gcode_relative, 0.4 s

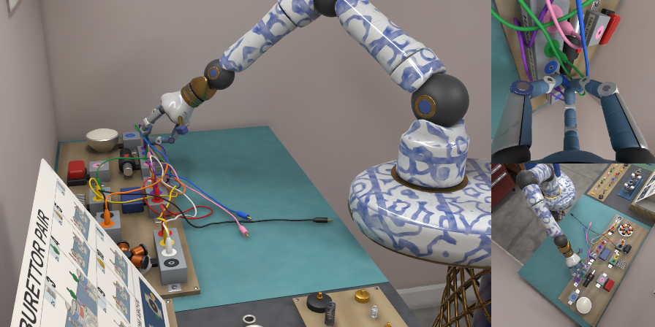R 721 -244 923, 77 -7 -64, 63 -9 77, 14, tips 0 -28 147, 8 -3 141, -8 -2 141. Base. Camera 407 1186 1476, 4 -91 -41, -100 -4 1

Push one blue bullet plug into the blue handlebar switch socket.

G91 G1 X-1.2 Y-0.2 Z-9.0 A0.8 B-2.8 C-0.1 S15.6
